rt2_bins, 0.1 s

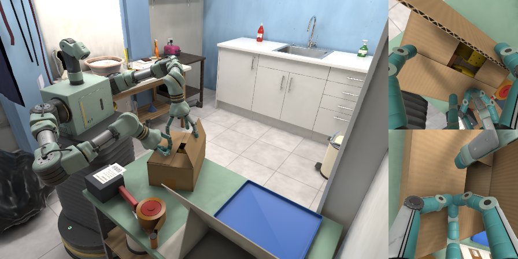R 548 -55 923, 38 57 -73, 92 -16 35, 0, tips 0 -9 141, 6 3 141, -7 4 141. L 574 45 960, 21 -7 -97, 93 -29 22, 127, tips 0 76 145, 60 -35 146, -60 -34 147. Base. Camera 1006 -832 1544, -34 79 -50, 91 41 1

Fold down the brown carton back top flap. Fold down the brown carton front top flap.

0 128 128 128 128 128 128 214 128 126 129 128 128 128 128 128 128 124 127 125 130 135 128 55 128 127 128 128 128 128 128 128 128 128 128 128
